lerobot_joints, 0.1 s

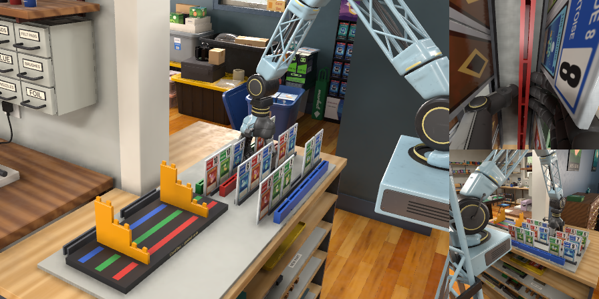R joints 16 40 1 115 0 24 -12, 631 -162 47, 1 0 -100, 100 -6 1, 20, tips 0 -23 176, 30 20 178, 0 20 177, -30 19 178. Torso joints 583. Base. Camera 92 1245 743, 39 -83 -40, -89 -45 5
{"j1.pos": 16.4, "j2.pos": 40.5, "j3.pos": 0.5, "j4.pos": 114.6, "j5.pos": -0.1, "j6.pos": 24.2, "j7.pos": -12.4, "grip.pos": 13, "thumb_x.pos": 0.0, "thumb_y.pos": -23.1, "thumb_z.pos": 175.7, "index_x.pos": 30.3, "index_y.pos": 19.5, "index_z.pos": 177.6, "middle_x.pos": 0.0, "middle_y.pos": 19.8, "middle_z.pos": 177.5, "ring_x.pos": -30.3, "ring_y.pos": 19.0, "ring_z.pos": 177.9, "t1.pos": 582.5, "forward.pos": 0.0, "left.pos": 0.0, "turn_left.pos": 0.0}

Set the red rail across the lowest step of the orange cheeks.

{"j1.pos": 16.3, "j2.pos": 40.7, "j3.pos": 0.4, "j4.pos": 114.5, "j5.pos": -0.1, "j6.pos": 24.4, "j7.pos": -12.3, "grip.pos": 12, "thumb_x.pos": 0.0, "thumb_y.pos": -25.1, "thumb_z.pos": 175.7, "index_x.pos": 30.3, "index_y.pos": 15.6, "index_z.pos": 177.7, "middle_x.pos": 0.0, "middle_y.pos": 16.3, "middle_z.pos": 177.5, "ring_x.pos": -30.3, "ring_y.pos": 20.5, "ring_z.pos": 177.8, "t1.pos": 582.2, "forward.pos": 0.0, "left.pos": 0.0, "turn_left.pos": 0.0}
